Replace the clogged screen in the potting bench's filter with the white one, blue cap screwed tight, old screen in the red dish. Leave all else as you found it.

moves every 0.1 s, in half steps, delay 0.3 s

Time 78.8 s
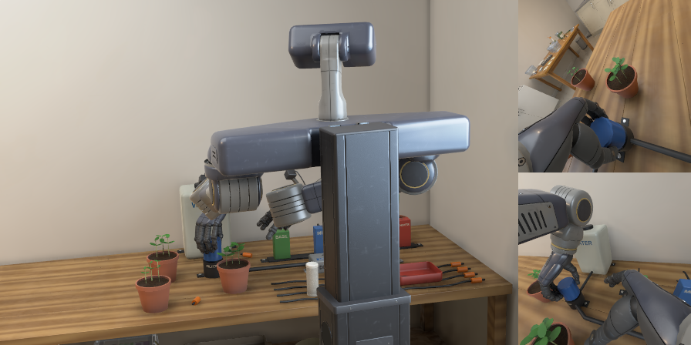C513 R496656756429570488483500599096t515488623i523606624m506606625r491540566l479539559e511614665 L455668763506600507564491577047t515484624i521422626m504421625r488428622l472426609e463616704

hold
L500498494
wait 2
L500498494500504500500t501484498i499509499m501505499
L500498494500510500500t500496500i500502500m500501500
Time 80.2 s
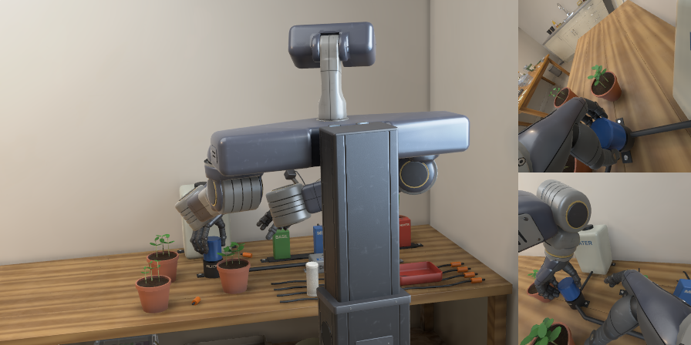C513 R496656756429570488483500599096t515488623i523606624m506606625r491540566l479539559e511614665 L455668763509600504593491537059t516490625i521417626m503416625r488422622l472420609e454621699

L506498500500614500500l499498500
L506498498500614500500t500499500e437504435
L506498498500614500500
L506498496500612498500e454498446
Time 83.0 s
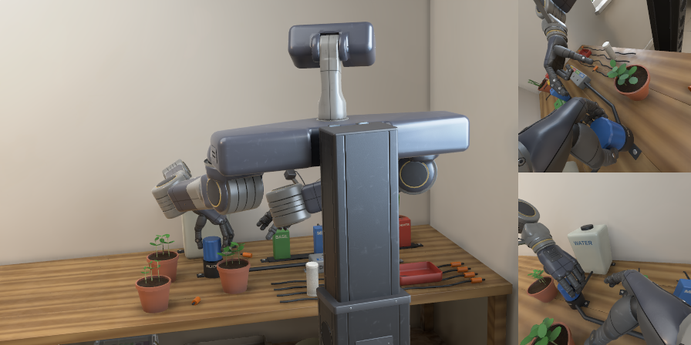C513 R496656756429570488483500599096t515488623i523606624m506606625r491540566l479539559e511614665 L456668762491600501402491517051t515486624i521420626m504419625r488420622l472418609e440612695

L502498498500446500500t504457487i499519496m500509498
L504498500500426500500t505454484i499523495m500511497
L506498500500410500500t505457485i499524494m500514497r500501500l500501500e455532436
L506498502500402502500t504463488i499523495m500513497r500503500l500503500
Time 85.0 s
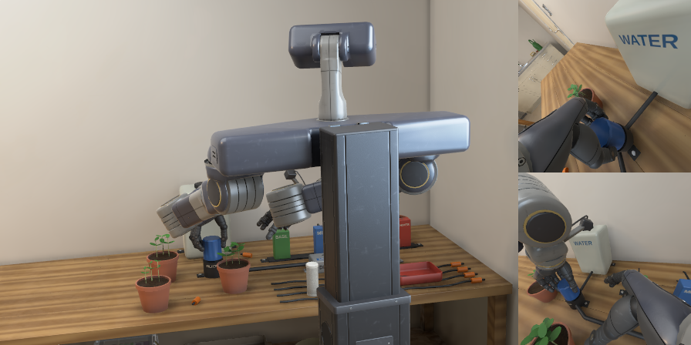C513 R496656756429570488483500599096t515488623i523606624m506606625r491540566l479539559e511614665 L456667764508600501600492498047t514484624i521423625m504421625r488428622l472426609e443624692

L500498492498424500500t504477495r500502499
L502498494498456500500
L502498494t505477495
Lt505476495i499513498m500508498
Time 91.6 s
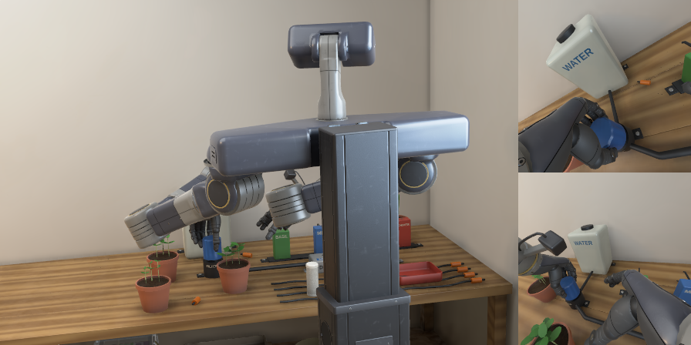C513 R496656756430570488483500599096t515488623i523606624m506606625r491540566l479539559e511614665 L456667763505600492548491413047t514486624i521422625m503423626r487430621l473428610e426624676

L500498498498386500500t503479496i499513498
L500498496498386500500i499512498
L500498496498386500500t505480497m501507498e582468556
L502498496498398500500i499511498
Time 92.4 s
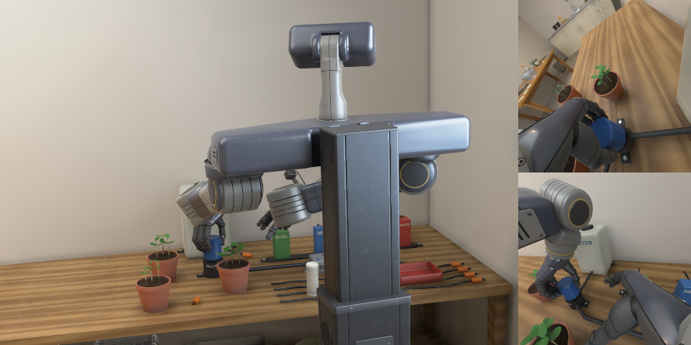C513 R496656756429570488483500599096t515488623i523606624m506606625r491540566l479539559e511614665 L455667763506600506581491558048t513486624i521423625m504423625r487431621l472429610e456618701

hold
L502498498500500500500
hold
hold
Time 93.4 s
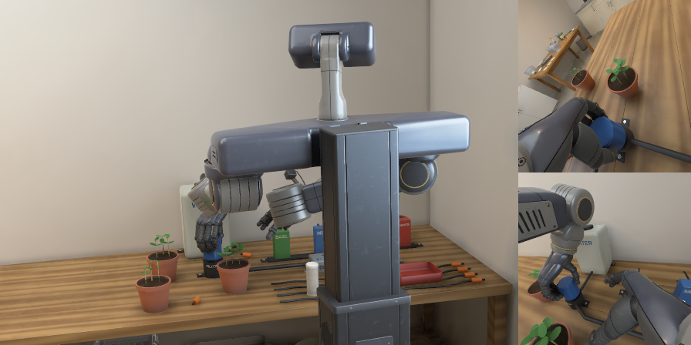C513 R496656756429570488483500599096t515488623i523606624m506606625r491540566l479539559e511614665 L455667763504600507564492576047t514485624i521422626m504422625r487431621l472429610e462615704

L502498498500548498500t500503500i500496500m501496500r500496500l500495500
L502498500498570498500t500507500i500493500m500493500r500490500l500490500
L504500500498590500500t501505500i500495500m500495500r500486500l501488500e441522465
L504498498500604500500
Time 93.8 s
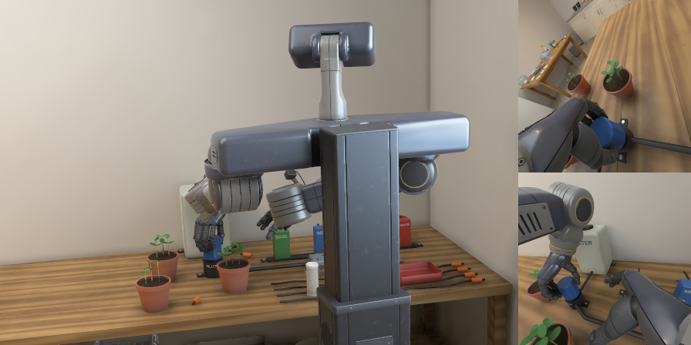C513 R496656756429570488483500599096t515488623i523606624m506606625r491540566l479539559e511614665 L455667763505600507574491567052t514487624i521420626m503420626r487429621l472427610e459617702

L506498498498610500500t501500500
L506498500498612500500l499498500e430510445
L506498500500610500500l499498500
L506498498500610498500e437502437
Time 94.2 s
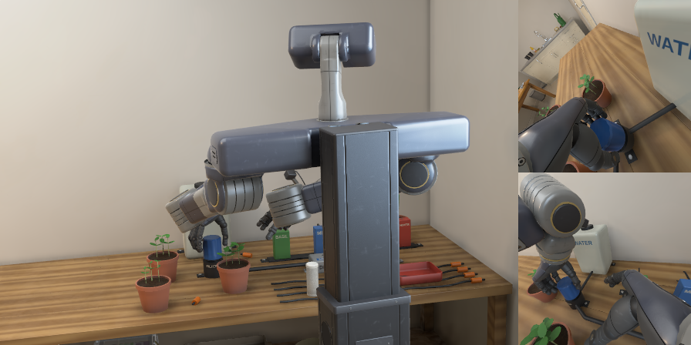C513 R496656756429570488483500599096t515488623i523606624m506606625r491540566l479539559e511614665 L455667764508600501599492507063t515493624i521414626m504414626r487416621l473414610e446623694

L506498496500610498500
L506496496500608500500l500499500
L506498498500602500500e464490458
L504498498500596500500e469478473
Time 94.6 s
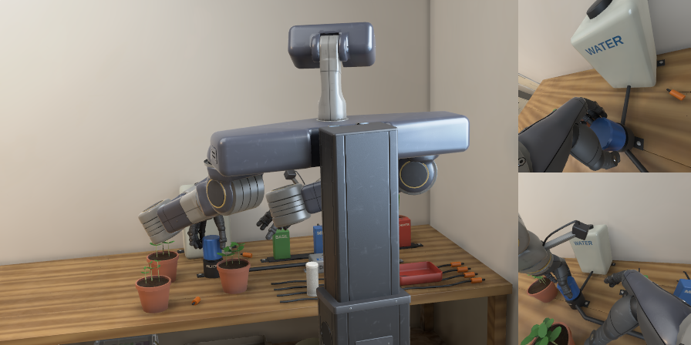C513 R496656756429570488483500599096t515488623i523606624m506606625r491540566l479539559e511614665 L456667764506600493570491430063t515493624i521414626m504414626r487414621l472411609e431624681

L502496498500592500500l500498499
L502496498500592498500
L502496498500592498500
L502498496500594500500
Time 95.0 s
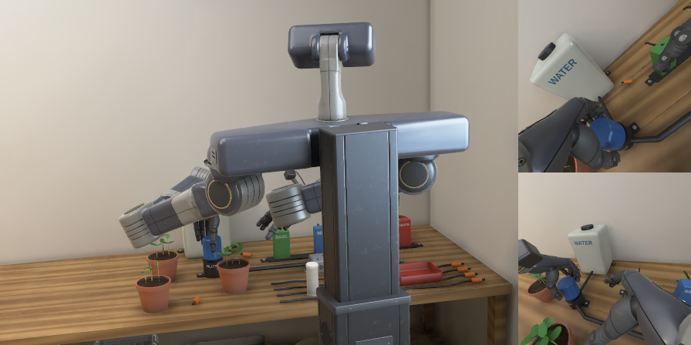C513 R496656756429570488483500599096t515488623i523606624m506606625r491540566l479539559e511614665 L457667763499600491499491400063t515493624i521414626m504414626r487414621l472411609e422623671

L502498496500596500500e526482547
L502498496500600500500
L502498496500604500500
L502498496502596500500
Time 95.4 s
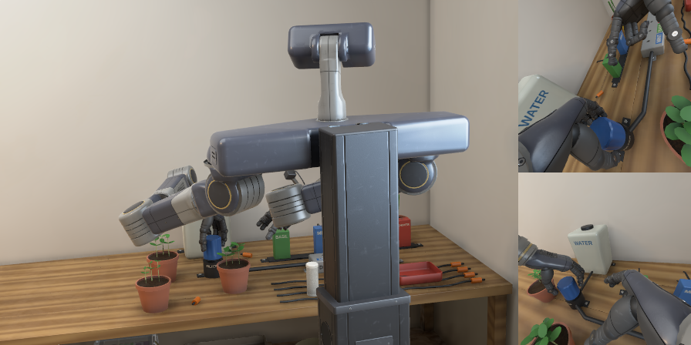C513 R496656756429570488483500599096t515488623i523606624m506606625r491540566l479539559e511614665 L456667763494600493434490425063t515493624i521414626m504414626r487414621l473413610e423622674

L502498496502580500500
L502498496500548500500
L502498498500518500500
L500498498
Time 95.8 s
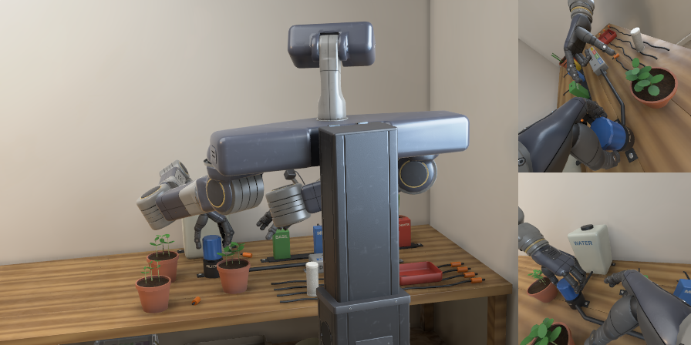C513 R496656756429570488483500599096t515488623i523606624m506606625r491540566l479539559e511614665 L456667762491600499401491491063t515493624i521414626m504414626r487414621l473413610e433615688

hold
Lt500498500i500501500m500503500r500503500l499499499
L502498498500496502500t500489500i500509500m500511500r500511500l499507499
L504498498500492502500t500488500i500510500m500512500r500512500l499508499
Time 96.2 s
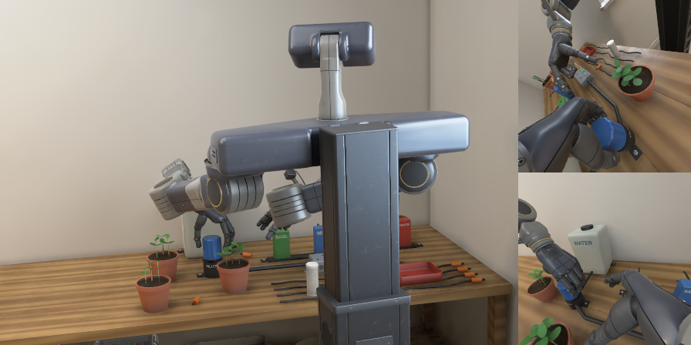C513 R496656756429570488483500599096t515488623i523606624m506606625r491540566l479539559e511614665 L456667762492600501401491513063t515493624i521414626m504414626r487414621l473413610e439612693

L504500496500488500500t500489500i500511500m500506500r500505500
L502498496500486500500t501489498i500504499m500503498r500502500l500503499e488500491
L502498498500480500500t503470493i499511497m500508497
L502500498500472500500t505455485i499520495m501513496
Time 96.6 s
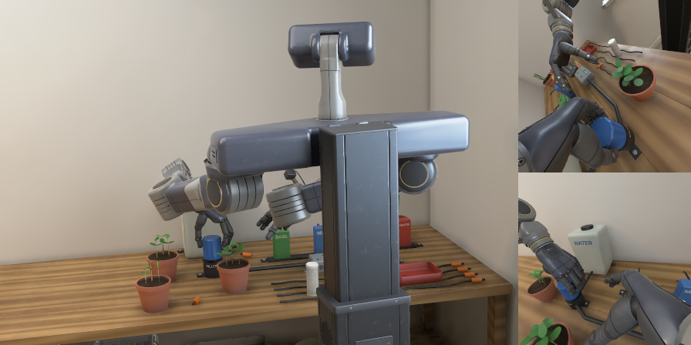C513 R496656756429570488483500599096t515488623i523606624m506606625r491540566l479539559e511614665 L456667762491600501401491510050t515486625i521421626m504421626r487423621l472420610e438613693

L504498498502454500500t505456484i499522495m501514496
L504498500502434502500t505455483i499525494m501518496r500504500l500504500
L504498500500416500500i499526494e458524444
L504498502500404500500t504456484
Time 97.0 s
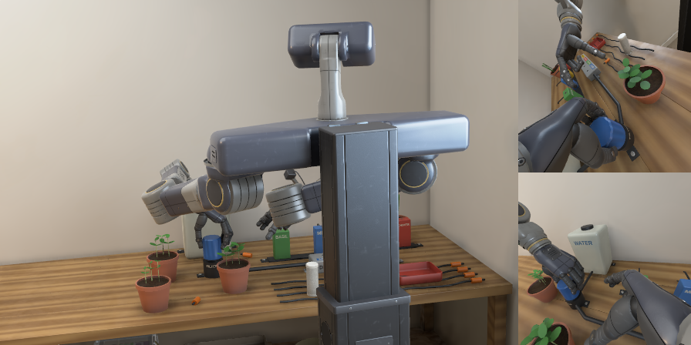C513 R496656756429570488483500599096t515488623i523606624m506606625r491540566l479539559e511614665 L456667762491600499401491494047t515484624i521421625m503421625r487425621l472423609e434614689

L504498502500404500500t504458485i499524495
L504498502500408500500t503461487i499522495m501517496
L502498502500408500500t503465489i499520496m501515496
L502498502500410500500t502467491i499519497
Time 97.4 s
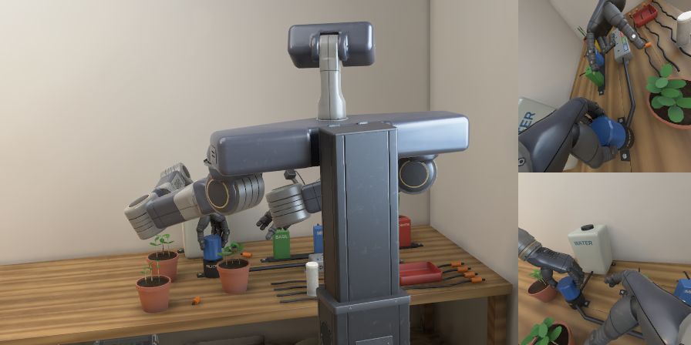C513 R496656755429570488483500599096t515488623i523606624m506606625r491540566l479539559e511614665 L456667762492600494422490438046t516483624i521421625m504421626r487429621l472427609e425620676

L500498502500410500500t502469492i499518497m500514497
L500498502500406500500t502470492i499517497
L500500502500402502500t502471492i500516497m500513497
L498498502500396502500e536500552
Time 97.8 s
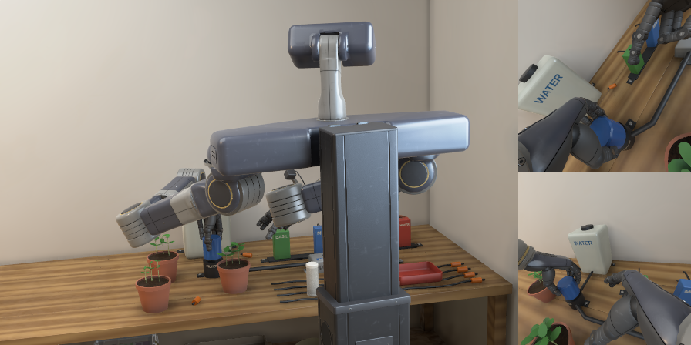C513 R496656756429570488483500599096t515488623i523606624m506606625r491540566l479539559e511614665 L456667763498600491480491402047t516483624i521421625m504421626r487429621l472427609e422622670

L496498500500390500500t502468492i499517497m501513497
L496498500498388500500t503464489i499519496m501514496e559494569
L496496498498386500500t503463489
L496494498498386502500
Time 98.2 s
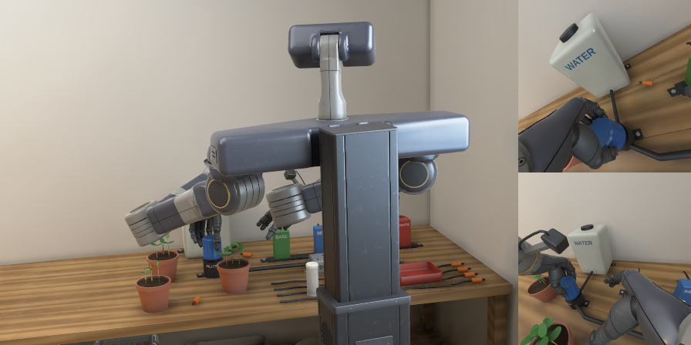C513 R496656756429570488483500599096t515488623i523606624m506606625r491540566l479539559e511614665 L456667763504600493551492415047t515484624i522422625m503422626r487429621l472427609e427623677

L498494496498386502500e579482564
L498492494498394502500
L500492492498410502500
L502496492498436500500
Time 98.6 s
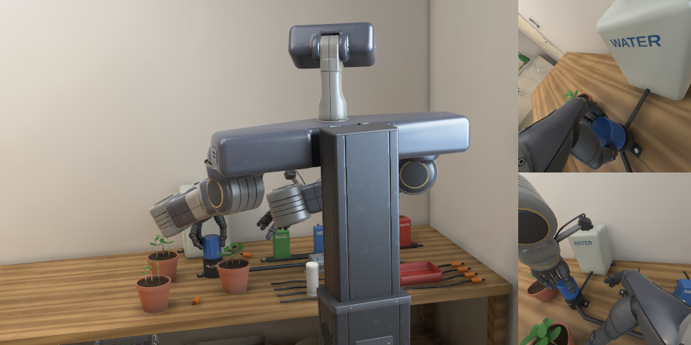C513 R496656756429570488483500599096t515488623i523606624m506606625r491540566l479539559e511614665 L456666764509600499598491483047t515484624i521422625m503422625r487429621l472427609e441623691

L502498494500470500500
L502498496
hold
hold
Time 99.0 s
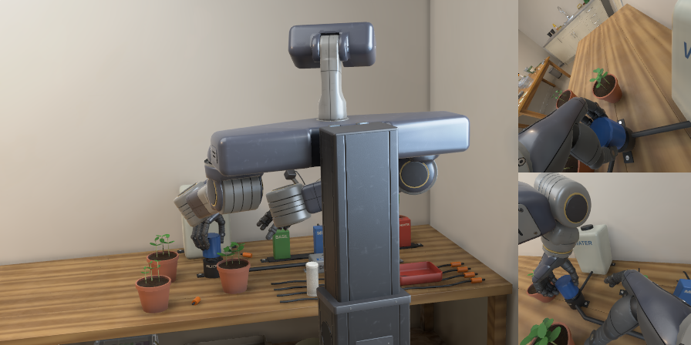C513 R496656756429570488483500599096t515488623i523606624m506606625r491540566l479539559e511614665 L455665763507600504587492548047t515484624i521422625m503421625r487429621l472427609e454619700

Rt500505501i500492501m500495500 L504474498e488460507
L504450498e475428511
Rt500505501m500495500 L500436498e478422507
Rt500503501i501500500m501500500 L500434496e488422509
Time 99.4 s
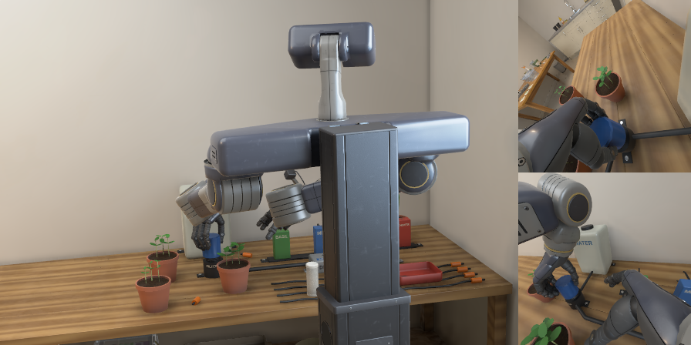C513 R496656756429570488483500599096t515488623i523605624m506606625r491540566l479539559e511614665 L455665763507600504586492550047t515484624i521422625m503421625r487429621l472427609e455619700

Rt500509502i500497501m500497501 L498430496e490424502
Rt500502500i501500500m500497500e500498504 L492430496502502502500e490428500
Rt500506501i500496501m500496500 L468434493506506510500e477432487
Rt500515501i500492501m500492500r500500497l500500497 L442440487511510519500e461428474
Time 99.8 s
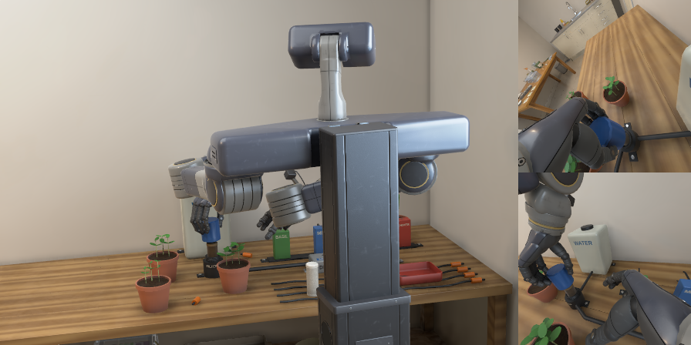C513 R496656756429570488483500599091t515494625i524598625m506601625r491540566l479539559e511614665 L455651763507600505586492550046t515483624i522422625m503421625r487429621l472427609e449602702

Rt500497500i500501500m500500499r499500500l500499500 L425450483513512523500e452436462
Rt500493499m500502500l500500501 L413460480515512525500e446458456
Rt500490498i500506499r500500502 L409474482517514527500e444476452
Rm500501500 L409486482517514529500e448486452
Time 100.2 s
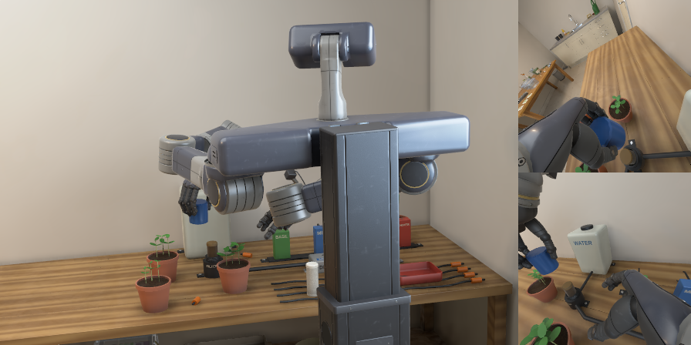C513 R496656756429570488483500599072t515506626i524592627m506594626r491540564l479539558e511614665 L445637762497599511589498545046t515483624i522422625m503421625r487429621l472427609e443586698

Rt500499499 L409496482517514529500t503465490e452490450
R500498500 L409502482517514529500e454494448
R482500507500496502500 L409508482517514529500
R461502516500492504500 L409516482517514527500
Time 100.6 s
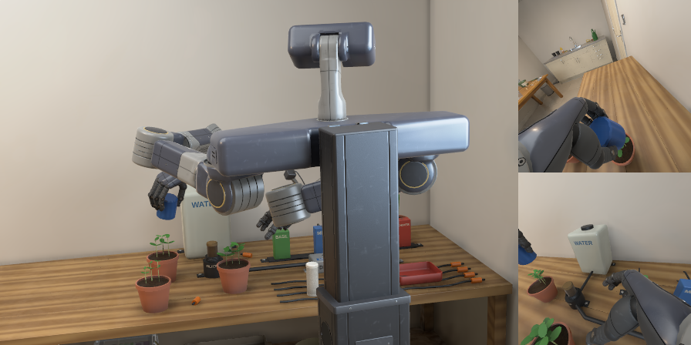C513 R496656756429570488483500599087t515496625i524598626m506598625r490540566l479539560e511614665 L423633759479595524592512536046t515483624i522422625m503421625r487429621l472427609e430579687

R443506528500490504500 L409526482517514527500
R430506533498488506500 L411534482517512527500
R426506533498486506500 L415540482517512527500e474528461
R431504531500488506500 L419544482517512525500e476542463
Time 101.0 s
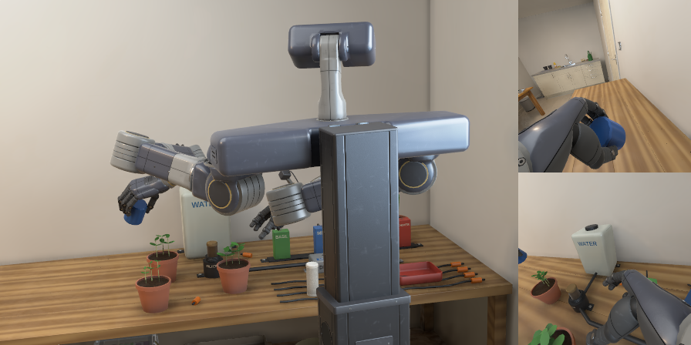C513 R489657758429569485479500598087t515496624i524598626m506598625r490540566l479539560e511614667 L401635756463584539592527528046t516483624i522422625m503421625r487429621l472427609e420579675

R443504526500490506500 L435538485513510521500e478562465
R455502518500492504500 L452530488509508516500e481568469
R478500509 L476516493e493542482
Le498518496
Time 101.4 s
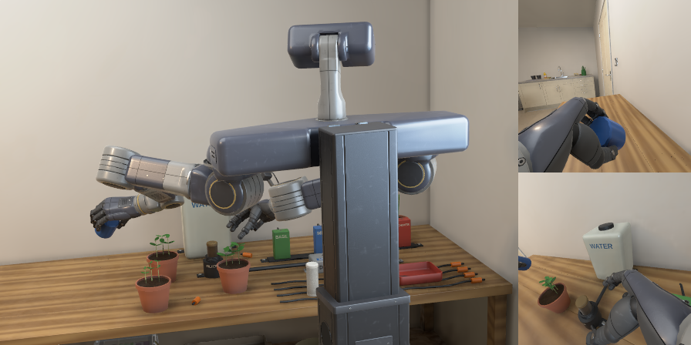C513 R473658766428565476469500595087t515496624i524598626m506598625r490540566l479539560e512614677 L382645753453571553588541524046t516483624i522422625m503421625r487429621l472427609e413586665

R504498498 L504496498502500502500
hold
hold
hold
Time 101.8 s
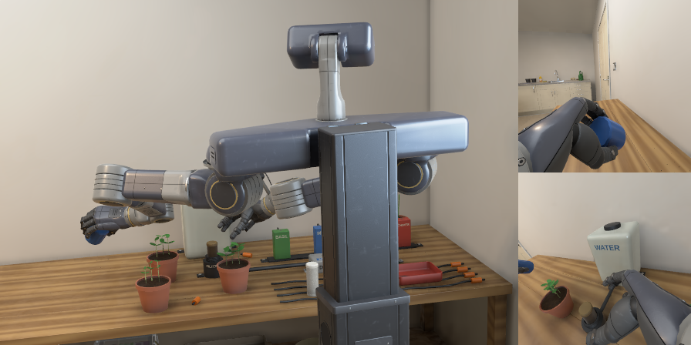C513 R468659768428564474466500594087t515496624i524598626m506598625r490540566l479539560e514614681 L377648752451566556586545523046t516483624i522422625m503421625r487429621l472427609e411595660

hold
R504498498 L502496500
R506498498
hold
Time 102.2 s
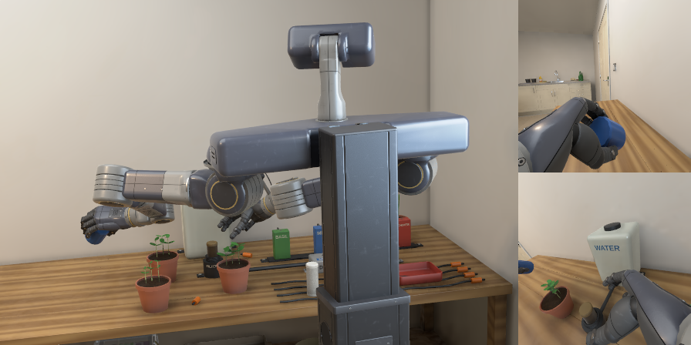C513 R468659768428564474467500594087t515496624i524598626m506598625r490540566l479539560e513614681 L377648752450566556586545523046t516483624i522422625m503421625r487429621l472427609e411596660

L502496498
hold
hold
R482516489t500509500i500493500m500491500
R461534482t500512500i500489500m500488500
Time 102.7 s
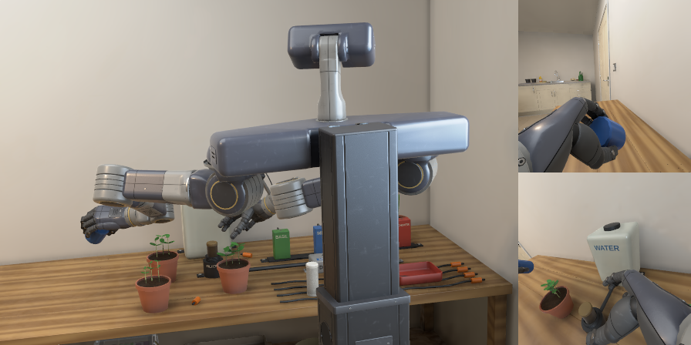C513 R469658768428564474467500594087t515496624i524598626m506598625r490540566l479539560e513614681 L377648752450566556586545523046t516483624i522422625m503421625r487429621l472427609e411595660

R455540480t500512500i500489500m500488500e502512496
R461536482t500511500i500490500m500488500e502508500
R473526487t500511500i500489500m500488500
R484516491t500510500i500489500m500488500
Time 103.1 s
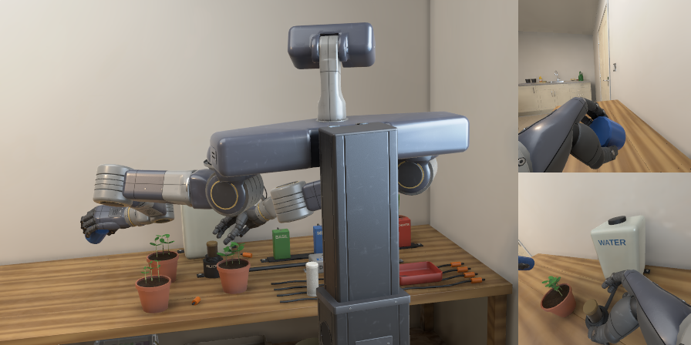C513 R463664765428564474466500594068t515505624i524589626m506588625r490540566l479539560e514615679 L376647752450566556586545523046t516483624i522422625m503421625r487429621l472427609e411595660

Rt500510500i500488500m500488500
R500500498t500509500i500488500m500495500
R502498498t500509500i500493500m500495500 Lt502465490i498519496m502515496
Rt500503500i500496500m500496500
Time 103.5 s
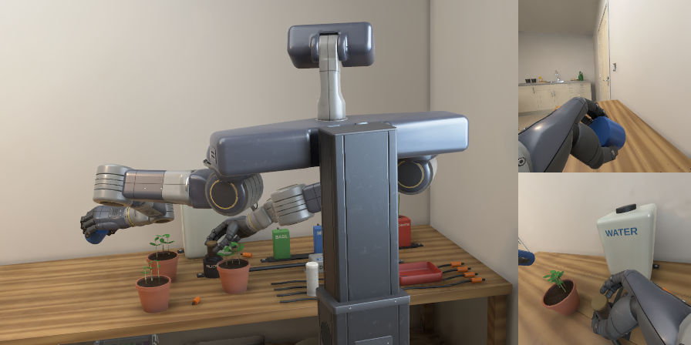C513 R457669763428564474466500594042t515518624i524576626m506573625r490540566l479539560e514617678 L376648752450566556586545523046t516483624i522422625m503421625r487429621l472427609e411595660

R504498498500498502500t500502499i500497499m500498499
Rt501509497i499494498m500495498r500500498l500500498
R502498498500500500500t501516495i499492497m500493497r500500497
Rt501517496i499492498l501500497
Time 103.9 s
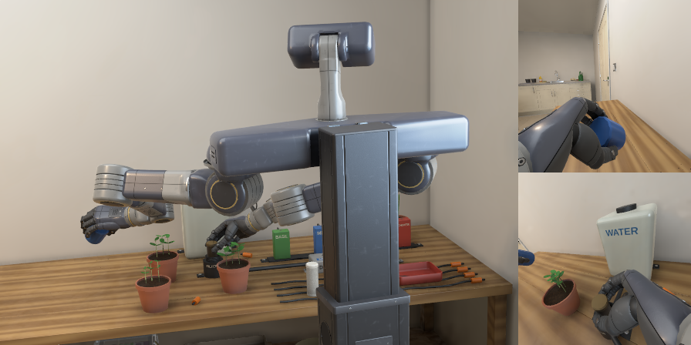C513 R457669763428564474466500594029t515524625i524567626m506568626r490540566l479539560e514617678 L376648752450566556586545523046t515483624i521422625m504421625r487429621l472427609e411595660

Ri499491498m500492498r500500497
Rr500500497l501501498
Rr500500497l501500498
Rr500500497l500500498
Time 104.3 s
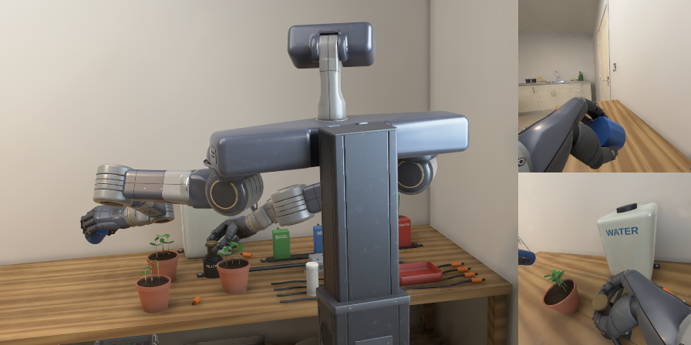C513 R457669763428564474466500594027t515525624i524566625m506568625r490540563l479539557e514617678 L376648752450566556586545523046t515483624i521422625m504421625r487429621l472427609e411595660

R504496500
Rt502517496r500501497l500500498
hold
Rl500501498
hold
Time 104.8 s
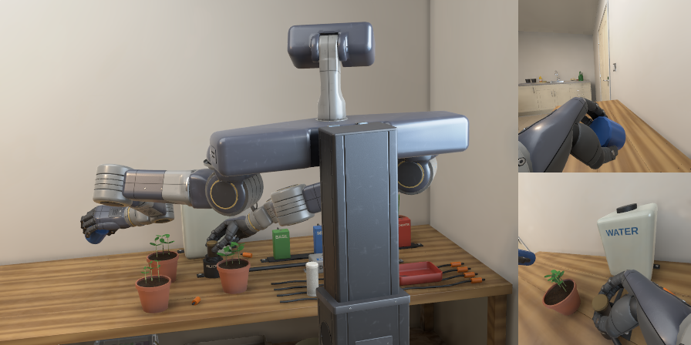C513 R457669763428564474466500594027t515525624i524565625m507567625r491540559l479540554e514617678 L376648752450566556586545523046t515483624i521422625m504421625r487429621l472427609e411595660

R502486496500502500500m499492497r499501499
R502464496500506500500
R502444496500510500500r499501499l500501499
R502436496500510500500
R506434496500510500500e487462479
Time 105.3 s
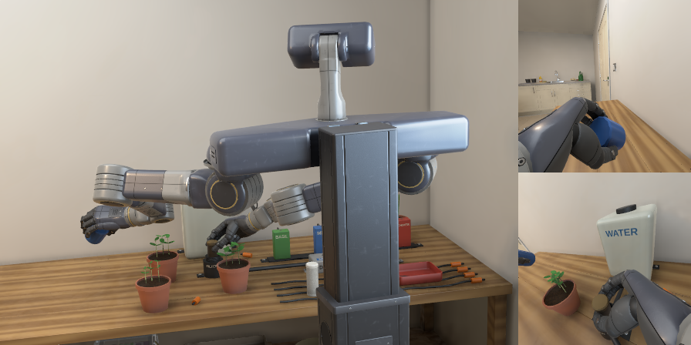C513 R457668763428564474467500594027t515525624i524565625m506567625r490541557l479541552e514617678 L376648752450566556586545523046t515483624i521422625m504421625r487429621l472427609e411595660

R514434499500512500500r500501499e487456479
R538446502500514500500
R570470507500516500500
R594490510500518500500
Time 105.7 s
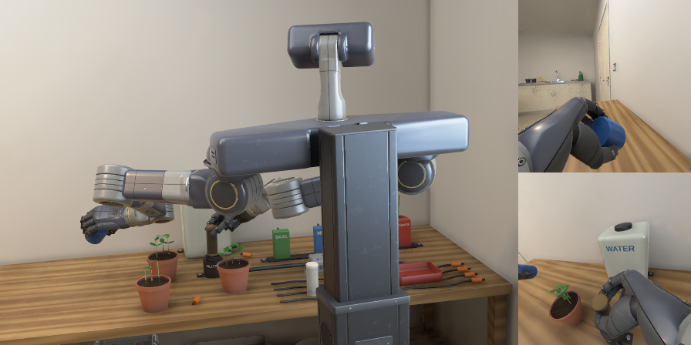C513 R457655763426564480474500597027t515525624i524565625m506567625r490542556l478542551e511610672 L376648752450566556586545523046t515483624i521422625m504421625r487429621l472427609e411595660

R602500510500516500500e502508500
R604504507500516500500e502504504
R604504503500516500500e502506504
R602504496500516500500e502508504
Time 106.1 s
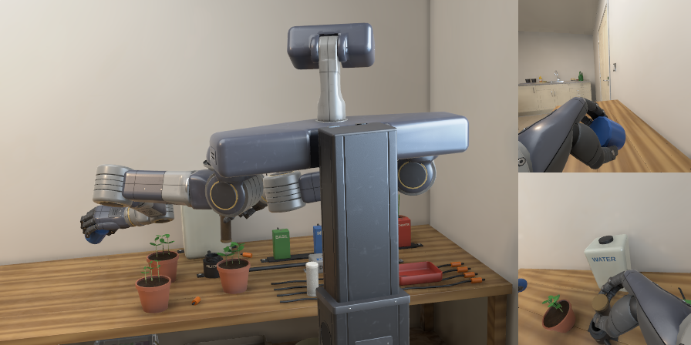C513 R471647765424565490487500599027t515525624i524565625m506567625r490542556l478542551e509606668 L376647752450566556586545523046t515483624i521422625m504421625r487429621l472427609e411595660

R604504493500516498500e502510504
R605504489500516498500e504512508
R603504486500516500500e504512510
R603504484500518500500e505512514
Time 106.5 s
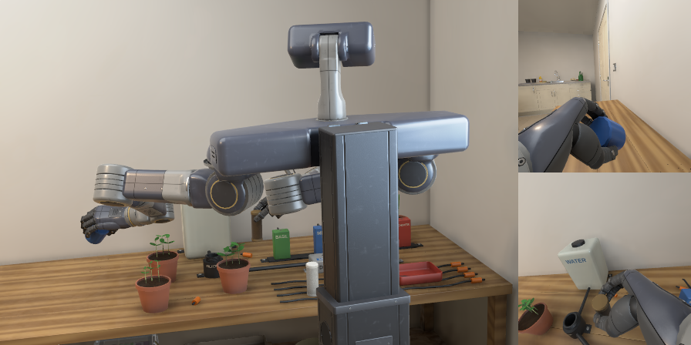C513 R493648766424565500499500600027t515525624i524565625m506567625r490542555l478542551e510608668 L377648752450566556586545523046t515483624i521422625m504421625r487429621l472427609e411595660

R603504482498518500500e505514518
R601504480498516500500e507516524
R601504478500516500500e509516530
R601504476500516500500e511516534
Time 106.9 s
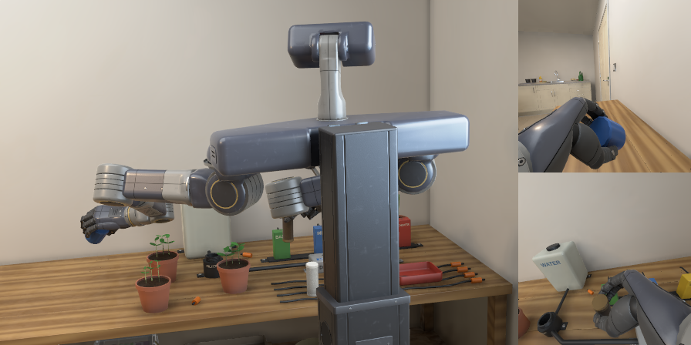C513 R516649764425565510513500599027t515525624i524565625m506567625r490542555l478542551e510610669 L376647752450566556586545523046t515483624i521422625m504421625r487429621l472427609e411595660

R601504476500516500500e514520541
R601504474500518500500e518520545
R601506472500518500500e522524549
R599504470500516500500e528526555
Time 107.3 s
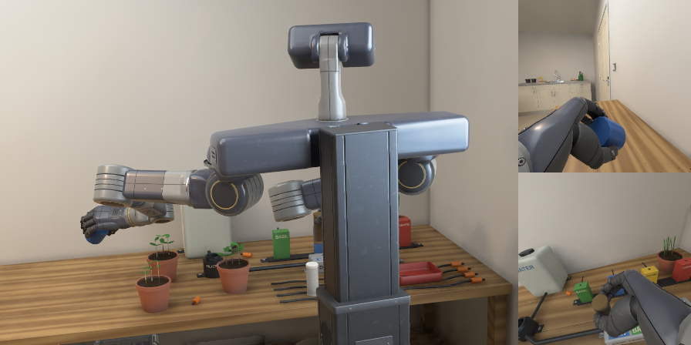C513 R539650759427565519526500597027t515525624i524565625m506567625r490542555l478542551e512614675 L376648752450566556586545523046t515483624i521422625m504421625r487429621l472427609e411595660

R598504466498516500500e535528560
R598504462498516500500e539530562
R596504458500516500500
R594504454500516500500
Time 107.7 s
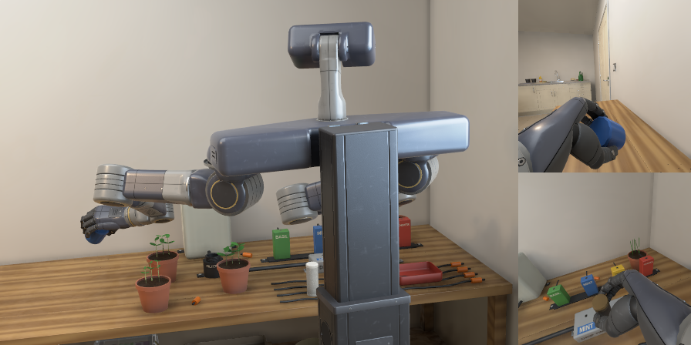C513 R561651754430565529539500592027t515525624i524565625m506567625r490542555l478542551e518619687 L376647752450566556586545523046t515483624i521422625m504421625r487429621l472427609e411595660

R592506450500516500500
R586510450500518498500
R576522453500520500500
R556534464500522500500
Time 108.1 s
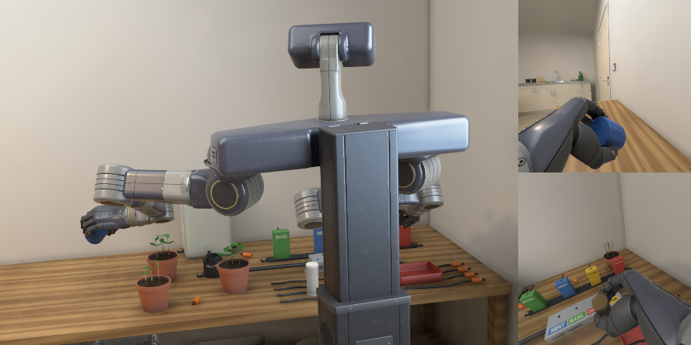C513 R582652745435566538550500586027t515525624i524565625m506567625r490543555l478542551e529627700 L376648752450566556586545523046t515483624i521422625m504421625r487429621l472427609e411595660

R531544479500522500500e496490504
R510538490500516500500e482480499
hold
R502502498
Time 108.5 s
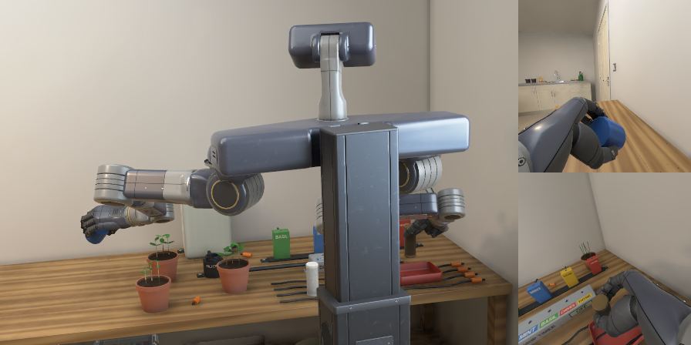C513 R598657736442566547563500578027t515525624i524565625m506567625r490543555l478542551e541634708 L377647752450566556586545523046t515483624i521422625m504421625r487429621l472427609e411595660

hold
hold
hold
hold
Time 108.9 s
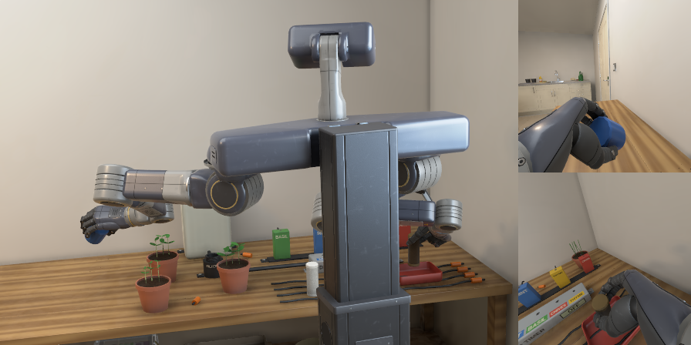C513 R599662735445566551568500573027t515525624i524565625m506567625r490543555l478542551e539631708 L376648752450566556586545523046t515483624i521422625m504421625r487429621l472427609e411595660

R502502498
hold
hold
hold
R500514498
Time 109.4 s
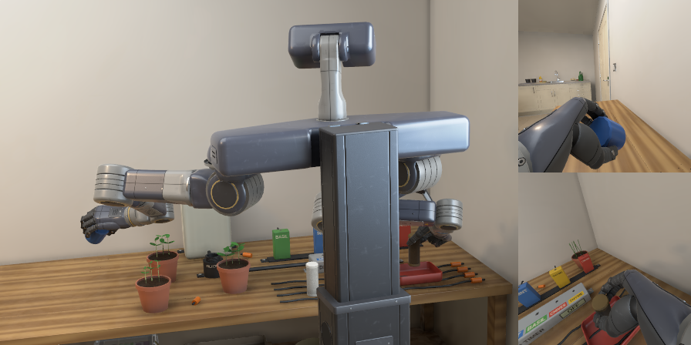C513 R600662735445566551568500573027t515525624i524565625m506567625r490543555l478542551e539632708 L376648752450566556586545523046t515483624i521422625m504421625r487429621l472427609e411595660

R500528498
R502532498500500498500
R502530498
R502524498
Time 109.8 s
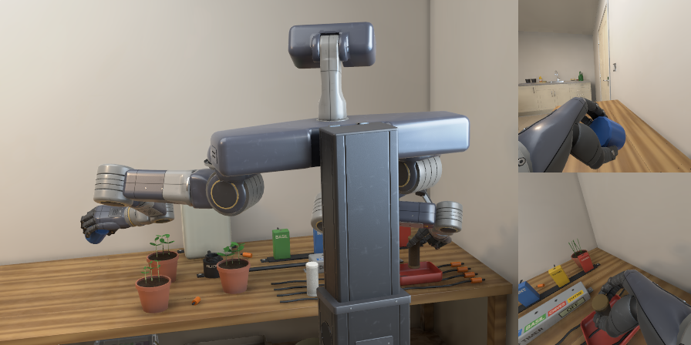C513 R599664735445566551568500573027t515525624i524565625m506567625r490543555l478542551e539632708 L377647752450566556586545523046t515483624i521422625m504421625r487429621l472427609e411595660

R502516498
R502510498
hold
hold
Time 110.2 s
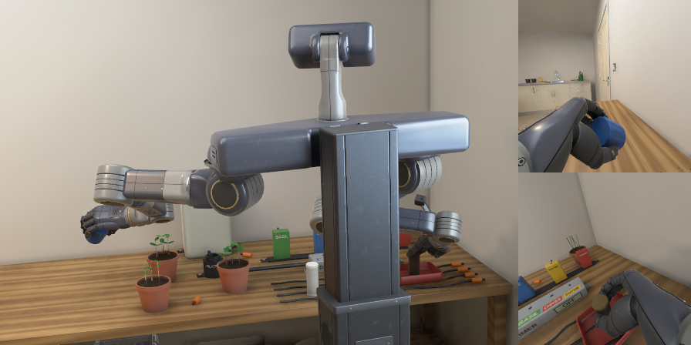C513 R600670735446567551568499573027t515525624i524565625m506567625r490543555l478542551e538633706 L377648752450566556586545523046t515483624i521422625m504421625r487429621l472427609e411595660

R502500500500496500500t500512497i499494498m500494498
R502500500500492500500t500504499i500498499m500498499
R504500498500492502500t500499500i500501500m500501500
R508496494t500498500i500502500m500502500
